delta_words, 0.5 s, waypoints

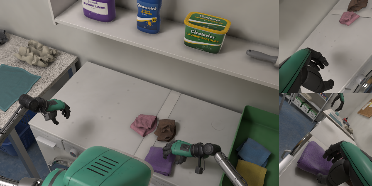R 152 1160 685, -26 96 12, -88 -29 37, 43, tips 15 18 124, 21 75 125, 4 76 125, -13 76 121, -28 78 109. L -362 1060 839, 1 100 1, -70 1 -72, 38, tips 15 -20 125, 21 -73 125, 4 -73 125, -13 -73 122, -27 -75 110. Base. Camera 2066, 0 72 69, 100 0 0

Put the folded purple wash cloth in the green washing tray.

R left 1 down 35 tipaway 0 close 1t500500500i500500500m500500500r500500500l500499500 L right 0 open 1t500501500i500500500m500500500r500500500l500500500 B500500500
